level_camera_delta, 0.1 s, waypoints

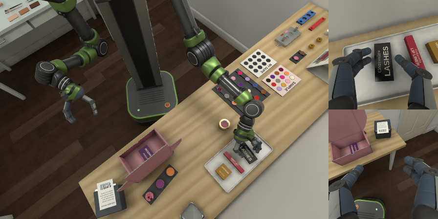R -444 721 288, 22 64 -74, -96 0 -28, 92, tips 0 -55 146, 12 54 146, -12 54 146. L 324 899 139, 34 74 -58, -92 14 -36, 53, tips 0 35 145, 12 -35 147, -12 -35 147. Base. Camera 941, -9 92 39, 100 10 0

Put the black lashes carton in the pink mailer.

R499500501500500500499t500500500i500500500m500500500 L502509497500499500500t500500500i500500500m500500499 B500500500
